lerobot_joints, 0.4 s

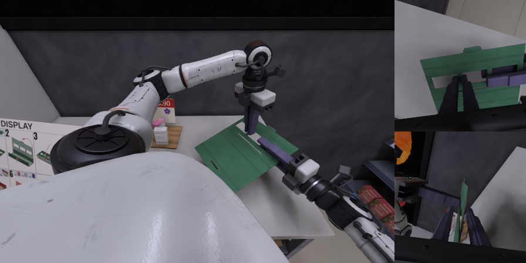R joints 67 -13 -96 45 8 35 -46, 469 346 160, -5 100 0, 31 1 -95, 31. L joints 74 72 -59 100 -95 98 28, 468 416 175, 15 -2 -99, 3 -100 2, 10. Torso joints 402. Base. Head 66 38. Camera 105 79 523, 32 72 -62, 91 -41 0
{"right_j1.pos": 67.0, "right_j2.pos": -12.9, "right_j3.pos": -95.6, "right_j4.pos": 44.6, "right_j5.pos": 7.6, "right_j6.pos": 35.1, "right_j7.pos": -46.4, "right_grip.pos": 24, "left_j1.pos": 74.3, "left_j2.pos": 71.7, "left_j3.pos": -58.9, "left_j4.pos": 99.6, "left_j5.pos": -95.2, "left_j6.pos": 98.3, "left_j7.pos": 27.5, "left_grip.pos": 8, "t1.pos": 401.6, "forward.pos": 0.0, "left.pos": 0.0, "turn_left.pos": 0.0, "pan.pos": 66.0, "tilt.pos": 38.0}

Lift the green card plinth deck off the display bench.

{"right_j1.pos": 67.0, "right_j2.pos": -12.9, "right_j3.pos": -95.5, "right_j4.pos": 44.6, "right_j5.pos": 7.6, "right_j6.pos": 35.0, "right_j7.pos": -46.4, "right_grip.pos": 0, "left_j1.pos": 74.3, "left_j2.pos": 71.7, "left_j3.pos": -58.9, "left_j4.pos": 99.6, "left_j5.pos": -95.2, "left_j6.pos": 98.4, "left_j7.pos": 27.5, "left_grip.pos": 16, "t1.pos": 401.6, "forward.pos": 0.0, "left.pos": 0.0, "turn_left.pos": 0.0, "pan.pos": 66.0, "tilt.pos": 38.0}
